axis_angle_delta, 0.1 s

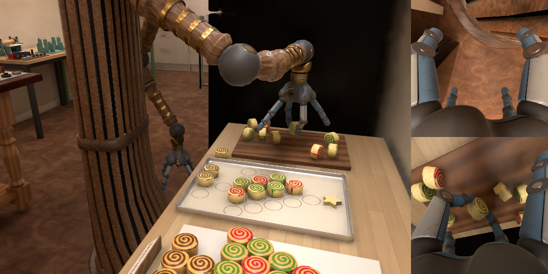R 623 -5 976, 0 0 -100, -37 93 0, 45, tips 0 -32 179, 136 0 166, 0 32 179, -134 0 167. L 65 298 524, -1 0 -100, -47 -88 0, 195, tips 0 110 179, 110 0 179, 0 -110 179, -110 0 179. Base. Camera 540 -1284 1442, -19 91 -38, 98 20 0

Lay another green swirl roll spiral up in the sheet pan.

right position: -0.1 -1.4 0.1; rotation: 0.00 0.00 -1.00 19.0; gripper: 3.0; thumb: 0.0 0.4 -0.1; index: 0.4 0.0 -0.3; middle: 0.0 -0.4 -0.2; ring: -0.1 0.0 -0.1
left position: 0.0 0.0 0.0; rotation: 1.00 -0.09 0.02 0.1
base: 0.0 0.0 0.0
